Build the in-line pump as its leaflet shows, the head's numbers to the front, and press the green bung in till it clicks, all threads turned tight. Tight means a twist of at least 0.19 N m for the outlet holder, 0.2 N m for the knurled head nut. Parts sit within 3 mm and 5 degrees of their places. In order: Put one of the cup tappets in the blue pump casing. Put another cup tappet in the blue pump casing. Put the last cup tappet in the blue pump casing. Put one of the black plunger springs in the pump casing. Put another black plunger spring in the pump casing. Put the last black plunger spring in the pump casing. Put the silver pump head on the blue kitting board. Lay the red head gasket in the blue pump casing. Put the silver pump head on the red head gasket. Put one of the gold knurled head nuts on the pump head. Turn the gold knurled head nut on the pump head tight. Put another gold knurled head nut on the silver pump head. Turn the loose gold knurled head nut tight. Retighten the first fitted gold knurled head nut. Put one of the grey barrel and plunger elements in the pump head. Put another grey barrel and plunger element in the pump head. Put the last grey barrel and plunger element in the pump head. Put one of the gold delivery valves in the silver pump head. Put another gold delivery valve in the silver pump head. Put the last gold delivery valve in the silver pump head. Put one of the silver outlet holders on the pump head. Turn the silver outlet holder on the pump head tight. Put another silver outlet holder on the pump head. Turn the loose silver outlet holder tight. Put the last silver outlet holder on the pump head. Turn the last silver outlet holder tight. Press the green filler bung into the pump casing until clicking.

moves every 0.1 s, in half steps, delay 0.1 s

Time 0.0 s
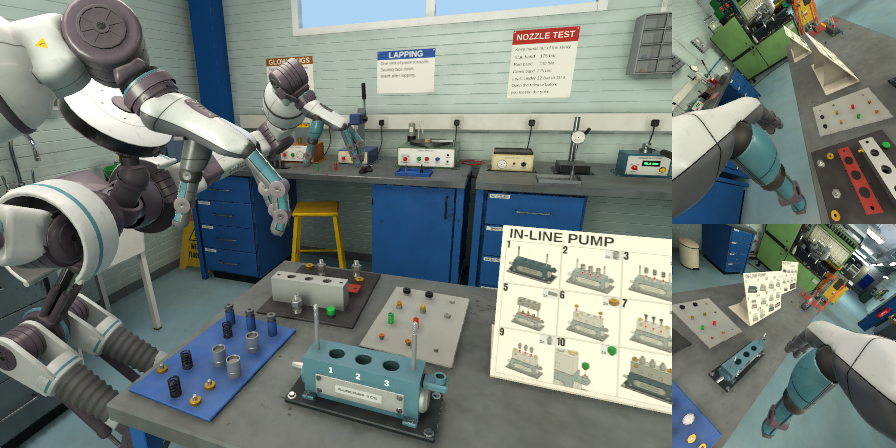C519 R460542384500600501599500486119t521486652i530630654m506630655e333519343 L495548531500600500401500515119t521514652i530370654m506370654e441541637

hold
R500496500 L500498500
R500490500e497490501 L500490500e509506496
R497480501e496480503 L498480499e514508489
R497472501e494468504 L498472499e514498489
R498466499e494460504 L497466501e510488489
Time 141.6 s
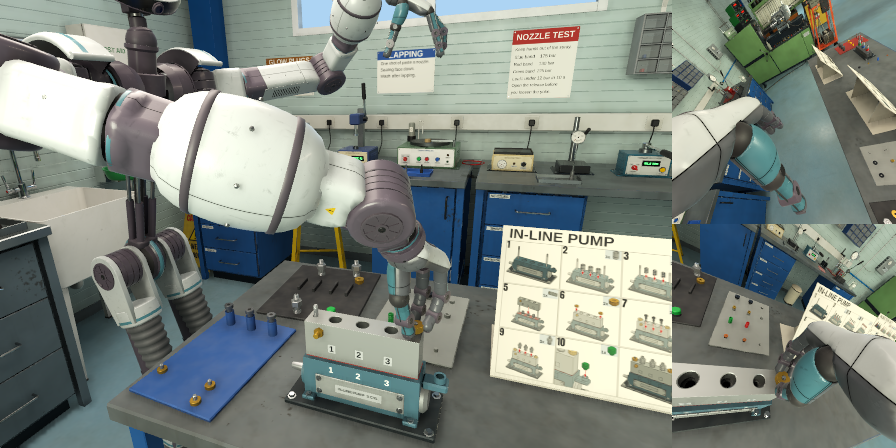C519 R528590393499600499578501563015t520538653i534574654m509573654e406498363 L553477548499600501401499511119t521514652i530370654m506370654e491486640

R499502502501548498500
R499502502501546498500e512424513
R499502502501544498500
R501502503500538500500
R501502503498532499500e539422538
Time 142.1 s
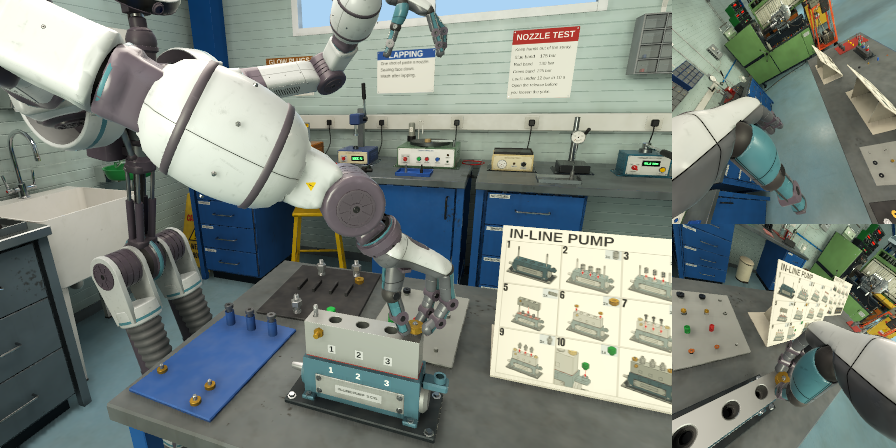C519 R528590393500600500598500521015t520538653i534574654m509573654e408475367 L553477548499600501401499511119t521514652i530370654m506370654e491486640

R499502502498530499500t505519495e533440532
R499502502500530500500e520468519
R499502502499530502500
R501502503500530500500e488524487
R501504503500532500500e477550475
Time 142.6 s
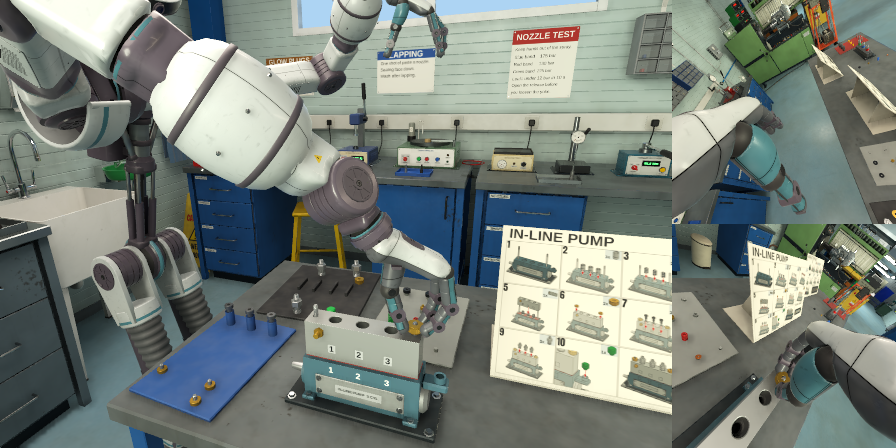C519 R528590393500600500600500497015t520538654i534574654m509573654e412467371 L553477548499600501401499511119t521514652i530370654m506370654e491486640

R499504502500552500500e473578469
R500504500500572500500e485584477
R500502500498588499500
R500502500498598499500e552524522
R501502503498602499500
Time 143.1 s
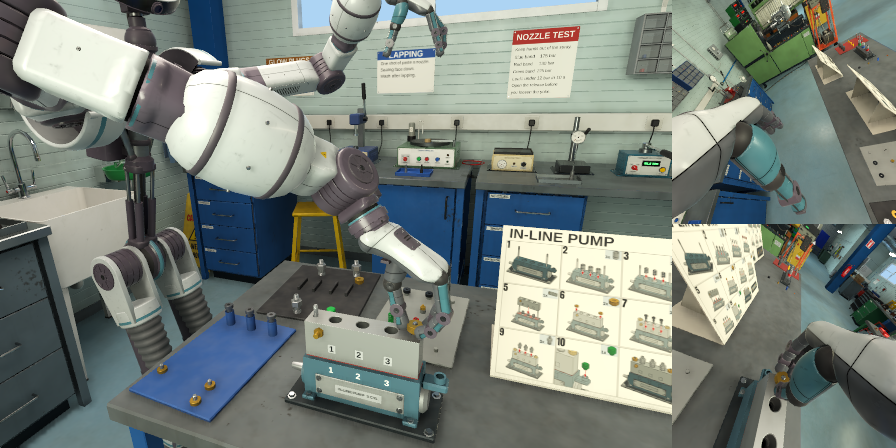C519 R528590393500600501580501440015t521538654i534574654m509573654e409483366 L553476548500600501401499511119t521514652i530370654m506370654e491486640

R502502501498604499500e585512549
R502502501499606502500
R500502500498606504500e588522560
R500504500498604504500
R502504501498604504500e575536560
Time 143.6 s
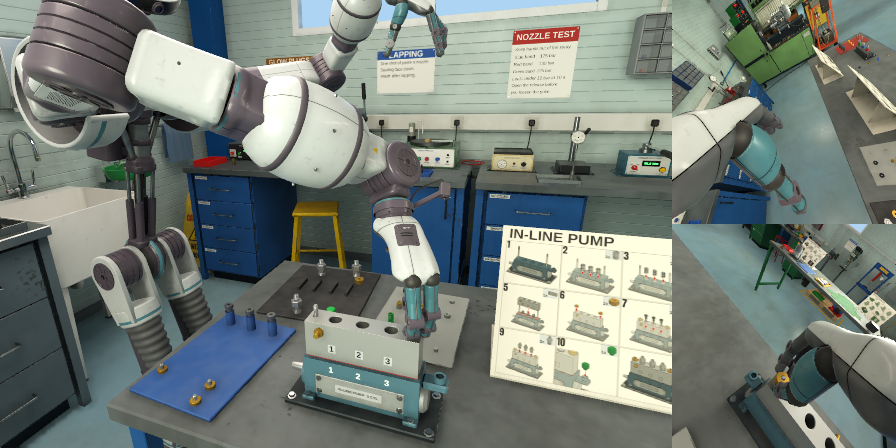C519 R527590393501600501487501401015t522538654i534574654m509572653e432490381 L553477548499600501401499511119t521514652i530370654m506370654e491486640

R500502500498582504500
R500502500498540504500
R499504497499512502500
R499502497t505519494i497490496
hold
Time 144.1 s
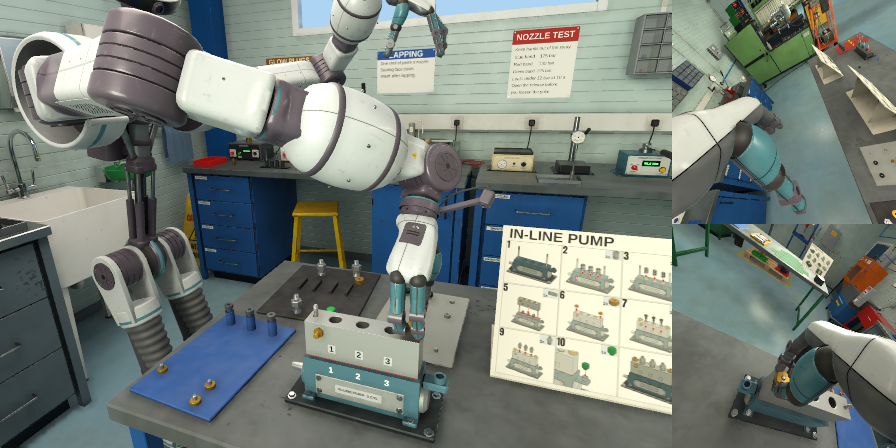C519 R528590393501600501451501413015t521538654i534574654m509572653e439494387 L553477548499600501401499511119t521514652i530370654m506370654e491486640

Rt502510497i499495498m500496498
Rt499500500i501500500m500501500
R501498498
R500492500t499500500i500501500m500501500
R500486500t499500500m500501500
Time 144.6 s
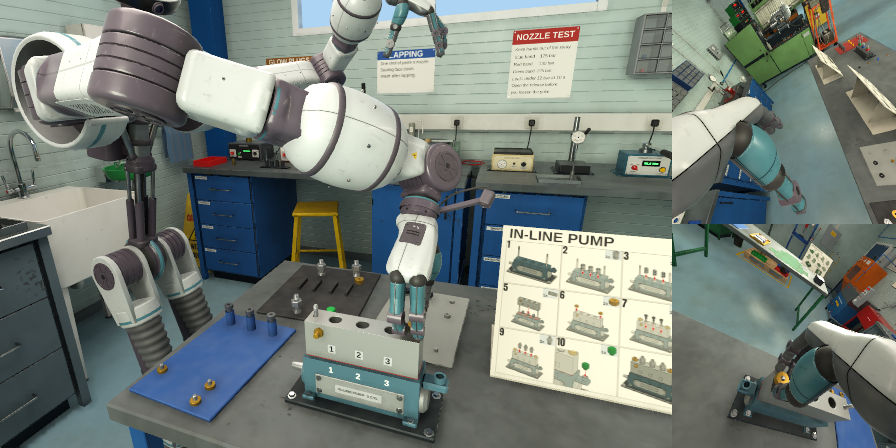C519 R528590393500600500451500413019t522535654i535575654m509573654e439494387 L553477548499600501401499511119t521514652i530370654m506370654e491486640

R500478500i500501500m500501500
R499482502t500498499i500504500m500504500
R499492502t500499499m500505500
Rt500500499
Rt500501500m500502501
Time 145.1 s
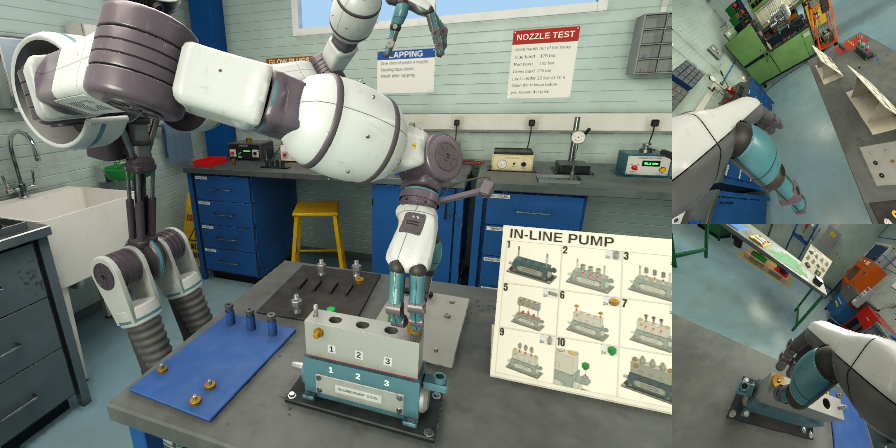C519 R527586393500600500451500413024t521534653i534579654m509578654e438492386 L553477548499600501401499511119t521514652i530370654m506370654e491486640

Rt500501500i499500500
R500500500500476500500t500504500i499497500m500498500e491484491
R501500503500436500500t500505500i500496500m500495500
R499498502498406499500t500505500i500496500e443466453
R497498501498396499500t500504500i500496500m500496500
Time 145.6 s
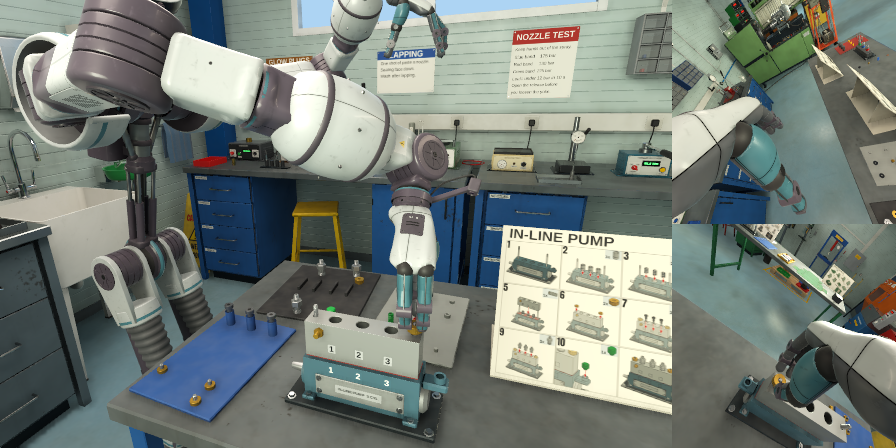C519 R528586394499600500490500401016t522539653i534576654m509575654e432487381 L553477548499600500401499511119t521514652i530370654m506370654e491486640

R496498498501396498500t500504500i500496500m500496500e419472443
R498500499503396499500t500504500i500496500
R498502499503396499500t500503499i500499499m500498499e409488445
R498502499502396496500t499500500i500499500m500499500
R498498499502402496500t500502500m500499500e421496460
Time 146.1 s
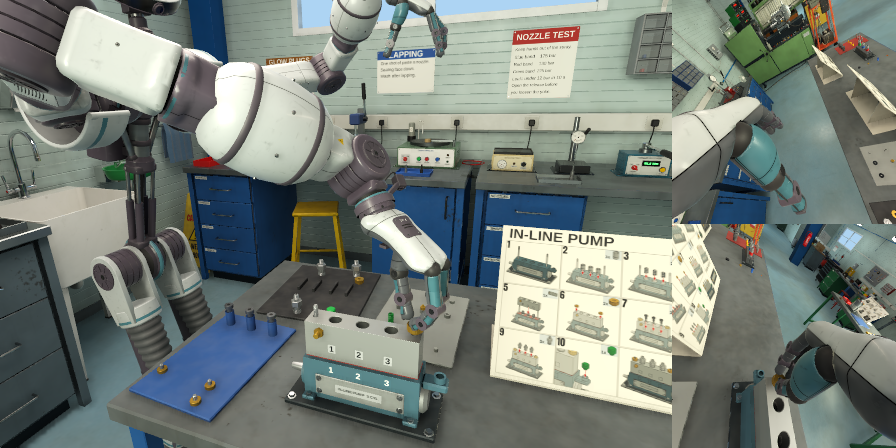C519 R527586394499600499576500435007t522544653i534572654m509571654e411483367 L553477548499600501401499511119t521514652i530370654m506370654e491486640

R499496497504416497500t501508498i499496499m500496499
R501498498504426497500t502515495i498493498m500494497e467478490
R501504498503436499500t500498501i500501501m500502501
R503498499503448499500m500504502
R499502497503456499500i501503501
